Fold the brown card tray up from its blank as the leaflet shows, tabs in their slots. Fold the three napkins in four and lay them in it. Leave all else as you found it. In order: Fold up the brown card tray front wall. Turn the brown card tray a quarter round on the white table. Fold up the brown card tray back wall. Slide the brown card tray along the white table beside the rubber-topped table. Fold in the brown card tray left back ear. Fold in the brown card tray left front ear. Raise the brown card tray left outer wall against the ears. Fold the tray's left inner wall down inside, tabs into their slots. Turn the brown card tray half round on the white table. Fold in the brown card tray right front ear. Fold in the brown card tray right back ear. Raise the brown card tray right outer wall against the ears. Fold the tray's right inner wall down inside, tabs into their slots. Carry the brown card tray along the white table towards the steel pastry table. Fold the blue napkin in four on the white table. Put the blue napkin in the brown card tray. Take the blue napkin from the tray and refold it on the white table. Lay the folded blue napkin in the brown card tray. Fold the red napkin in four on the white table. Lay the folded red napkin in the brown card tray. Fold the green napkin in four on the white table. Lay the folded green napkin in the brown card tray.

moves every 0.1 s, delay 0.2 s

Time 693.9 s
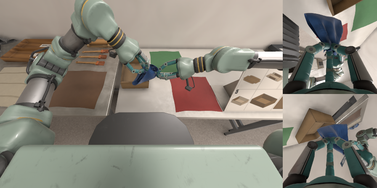C557 R523581331420554525440424474001t500493648i508505649m492505649e629532282 L504570329557582506488502599002t500510646i509498645m493495647e411560319 E500557

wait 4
Lt500490494i487505492m515510489
Lt500500497i497499497m503503495
Lt500512500i509492501m489495499
Lt500515501i513489502m484492500
Lt500514502i514489503m484491501
Li508494502m491495501
Lt500502500i503498500
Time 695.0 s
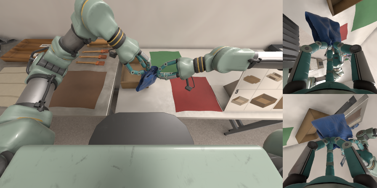C557 R523581331420554525440424474001t500493648i508505649m492505649e629532282 L504570329557582506488502599025t500522646i517490646m483490646e411560319 E500557

hold
hold
hold
hold
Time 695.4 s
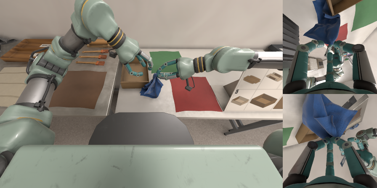C557 R523581331420554525440424474001t500493648i508505649m492505649e629532282 L504570329557582506488502599036t500526647i522487646m478487647e411560319 E500557

hold
hold
hold
hold
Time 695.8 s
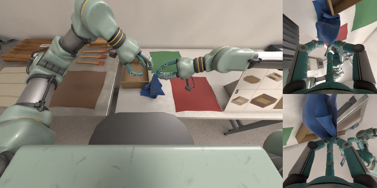C557 R523581331420554525440424474001t500493648i508505649m492505649e629532282 L504570329557582506488502599036t500526647i522487646m478487647e411560319 E500557

hold
hold
L494494498502503499500t500505500i505498500m496497500
L489488498504505498500
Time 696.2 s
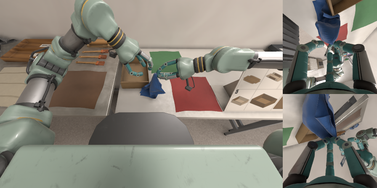C557 R523581331420554525440424474001t500493648i508505649m492505649e629532282 L504570329557582506488502599036t500526647i522487646m478487647e411560319 E500557

L485483498506507498500
L483482497507508498500m498499500
L484482497507508498500
L483482497506508498500
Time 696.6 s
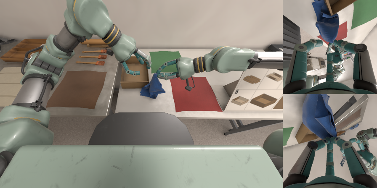C557 R523581331420554525440424474001t500493648i508505649m492505649e629532282 L501567329559580506493497600045t500531647i527485646m474485647e409559318 E500557

L484482497506508497500
L484482498506508497500
L484483497506509497500
L485484497506508498500
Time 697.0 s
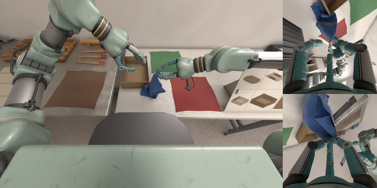C557 R523581331420554525440424474001t500493648i508505649m492505649e629532282 L495561329562578506502490599046t500531647i527485646m473484647e404556316 E500557

L489488498505506499500
L494492498
hold
L499498499
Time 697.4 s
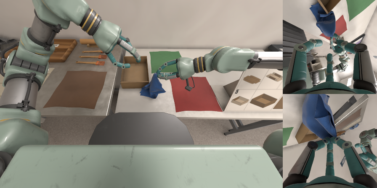C557 R523581331420554525440424474001t500493648i508505649m492505649e630532282 L491557328564577506510484598046t500531647i527485646m473484647e400554314 E500557

hold
hold
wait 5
R500491496500500499500 L498507497504504499500
R501482494500499498500 L496514496507507498500
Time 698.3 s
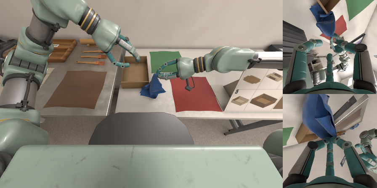C557 R523581331420554525440424474001t500493648i508505649m492505649e630532282 L491556328564577506511483598046t500531647i527485646m473484647e399554313 E500557

R502475492499499497500 L495521495511511497500
R502473492499499496500 L494522494512511497500
R502473492499499496500 L494523494512512497500
R502473492499499496500 L494523494512512497500
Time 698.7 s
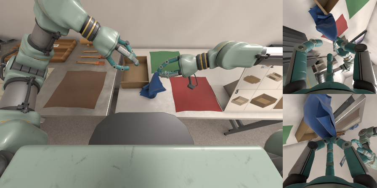C557 R524576330421556525439425474001t500493648i508505649m492505649e630530281 L490561328566575507518475595046t500531647i527485646m473484647e397557312 E500557

R502473492499499496500 L494523495512512497500
R502474492499499496500 L494523495512512497500
R502473492499499496500e498483495 L494523495512511497500
R502473492499499496500e497482495 L494523494512511497500
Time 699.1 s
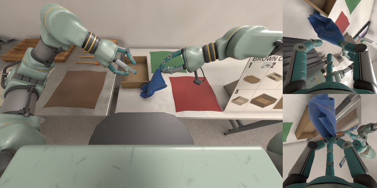C557 R525568328423560523436428475001t500493648i508505649m492505649e630525279 L488569326570571508529462588046t500531647i527485646m473484647e392565307 E500557

R502473492499499496500 L494523494512511497500
R502474493500499496500 L494523494512512497500
R503473493500499497500 L494523495512512498500
R503474493499499497500 L495523495512512498500
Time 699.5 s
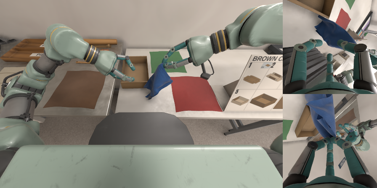C557 R526560325426564522433430475001t500493648i508505649m492505649e630519276 L487577325573568508538449577046t500531647i527485646m473484647e387572301 E500557

R503473492499499497500 L495523495512512498500
R503473492499499496500 L495523495512512497500
R503473492499499496500 L494523495512512497500
R502475492499499496500 L494521495512511497500
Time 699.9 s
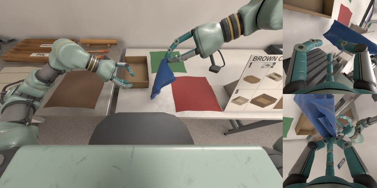C557 R527551323428567520430433475001t500493648i508505649m492505649e629515274 L485584323576565507547438563046t500531647i527485646m473484647e384578295 E500557

R501482494 L496515496
L498507498505504499500
hold
hold
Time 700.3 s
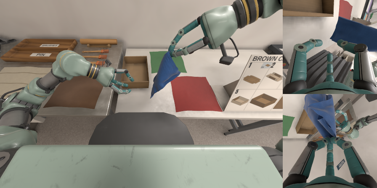C557 R528544321431570519428435475001t500493648i508505649m492505649e628511273 L484591322579561505551430550046t500531647i527485646m473484647e381582289 E500557

hold
hold
hold
hold
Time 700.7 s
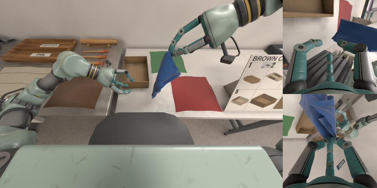C557 R528544321431570519428435475001t500493648i508505649m492505649e628510273 L484591322579561505551430549046t500531647i527485646m473484647e380582288 E500557

hold
hold
hold
hold
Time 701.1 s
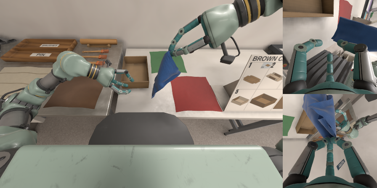C557 R528544321431570519428435475001t500493648i508505649m492505649e628510273 L484591322579561505551430549046t500531647i527485646m473484647e380582288 E500557

hold
hold
hold
hold
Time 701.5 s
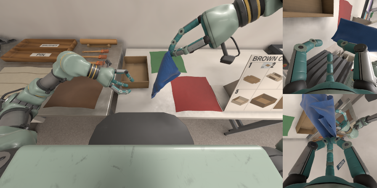C557 R528544321431570519428435475001t500493648i508505649m492505649e628510273 L484591322579561505551430549046t500531647i527485646m473484647e380582288 E500557

hold
hold
hold
hold
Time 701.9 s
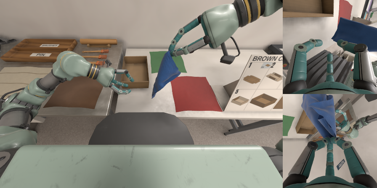C557 R528544321431570519428435475001t500493648i508505649m492505649e628510273 L484591322579561505551430549046t500531647i527485646m473484647e380582288 E500557

hold
hold
hold
hold
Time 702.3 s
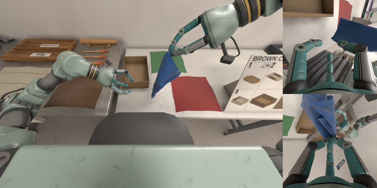C557 R528544321431570519428435475001t500493648i508505649m492505649e628510273 L484591322579561505551430549046t500531647i527485646m473484647e380582288 E500557

hold
hold
hold
hold
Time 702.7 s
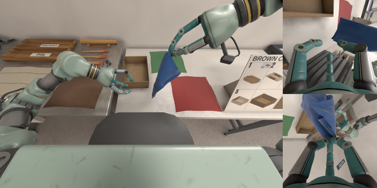C557 R528544321431570519428435475001t500493648i508505649m492505649e628510273 L484591322579561505551430549046t500531647i527485646m473484647e380582288 E500557

hold
hold
hold
hold
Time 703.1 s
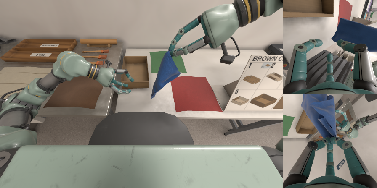C557 R528544321431570519428435475001t500493648i508505649m492505649e628510273 L484591322579561505551430549046t500531647i527485646m473484647e380582288 E500557

hold
hold
hold
hold
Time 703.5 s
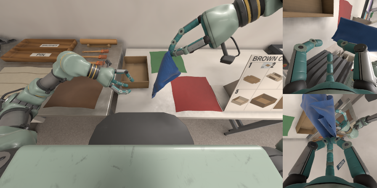C557 R528544321431570519428435475001t500493648i508505649m492505649e628510273 L484591322579561505551430549046t500531647i527485646m473484647e380582288 E500557

hold
hold
hold
hold
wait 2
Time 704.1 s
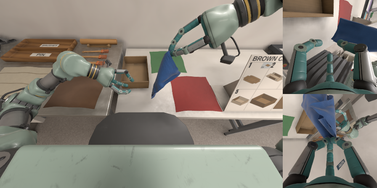C557 R528544321431570519428435475001t500493648i508505649m492505649e628510273 L484591322579561505551430549046t500531647i527485646m473484647e380582288 E500557

hold
R501496499505495498500e499498501
R501494499510490497500e499500502
R502491499514485496500e499501503
R502491499514484496500
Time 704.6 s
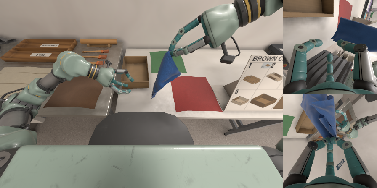C557 R528544321431570519428436472001t500493648i508505649m492505649e628510273 L484591322579561505551430549046t500531647i527485646m473484647e380582288 E500557

R502491499514484496500
R502491499515484496500
R502491498515484496500
R502491499515484496500
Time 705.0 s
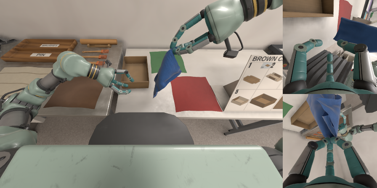C557 R529541321431570518432446450001t500493648i508505649m492505649e628511273 L484592322579561505551430549046t500531647i527485646m473484647e380582288 E500557

R502491499514484496500
R502491499514484496500
R501492499514484496500
R502491499515484496500
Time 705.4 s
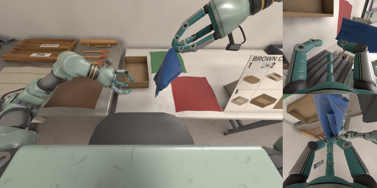C557 R530539322431571517441459430001t500493648i508505649m492505649e628512274 L484592322579561505551430549046t500531647i527485646m473484647e380582288 E500557

R502491499515484496500
R502491498515484496500e498499502
R502491498515484496500
R501491499515484496500
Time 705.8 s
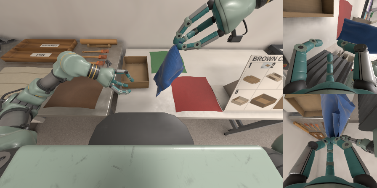C557 R531536321431571516454475415001t500493648i508505649m492505649e628513276 L484592322579561505551430549046t500531647i527485646m473484647e380582288 E500557

R502491499515484496500
R502491499514484496500
R502491499514484496500
R502491499514484496500
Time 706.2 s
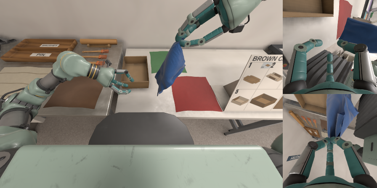C557 R531533321432572516470492405001t500493648i508505649m492505649e628513276 L484591322579561505551430549046t500531647i527485646m473484647e380582288 E500557

R502491499515485496500
R502491498515485496500
R501491498515484496500 L500499498
R502492498514484496500
